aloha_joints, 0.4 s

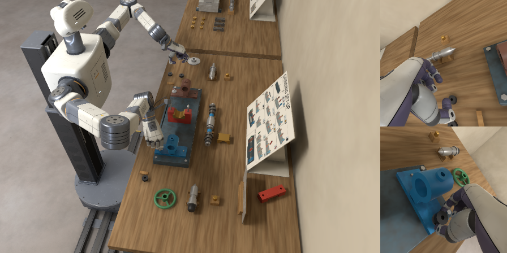R joints 105 36 -118 131 -110 100 -27, 424 -198 66, 0 0 -100, 51 -86 0, 11, tips 13 29 125, 16 66 125, 7 45 70, -10 42 62, -22 41 56. L joints 120 85 -119 138 57 -78 77, 430 342 131, 0 -1 -100, -94 -34 0, 19, tips 17 -23 107, 17 -71 108, 6 -43 75, -10 -40 66, -21 -39 59. Torso joints 639. Base. Camera 689 -1043 1145, -9 67 -74, 99 14 0
[2.093, 1.486, -2.082, 2.407, 0.986, -1.362, 1.336, 0.20, 0.017, -0.023, 0.107, 0.017, -0.071, 0.108, 0.006, -0.043, 0.075, -0.010, -0.040, 0.066, -0.021, -0.039, 0.059, 1.837, 0.631, -2.067, 2.278, -1.923, 1.753, -0.471, 0.12, 0.013, 0.029, 0.125, 0.016, 0.066, 0.125, 0.007, 0.045, 0.070, -0.010, 0.042, 0.062, -0.022, 0.041, 0.056, 0.639, 0.000, 0.000, 0.000]

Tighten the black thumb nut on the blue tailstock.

[2.093, 1.486, -2.082, 2.407, 0.986, -1.361, 1.336, 0.20, 0.017, -0.023, 0.107, 0.017, -0.071, 0.108, 0.006, -0.043, 0.074, -0.010, -0.040, 0.065, -0.021, -0.039, 0.059, 1.837, 0.631, -2.066, 2.277, -1.922, 1.753, -0.471, 0.18, 0.012, 0.026, 0.124, 0.018, 0.070, 0.125, 0.007, 0.045, 0.070, -0.010, 0.042, 0.061, -0.021, 0.041, 0.056, 0.639, 0.000, 0.000, 0.000]
